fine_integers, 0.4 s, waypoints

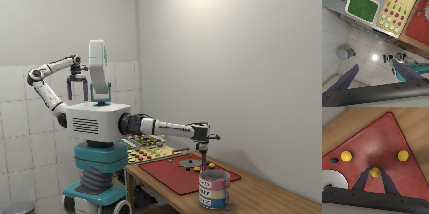R 482 -423 864, 0 0 -100, -95 -31 0, 47. L 299 395 1285, 0 0 -100, 0 -100 0, 128. Base. Camera -1226 -1109 1568, 86 49 -17, 49 -87 -3
48206,-42289,86439,25433,-18425,-47,4691,29872,39526,128530,31409,11,19,12800,0,0,0

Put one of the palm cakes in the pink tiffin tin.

48183,-42311,84770,25437,-18414,-21,4632,29864,39532,128529,31410,12,18,12800,-3,4,4
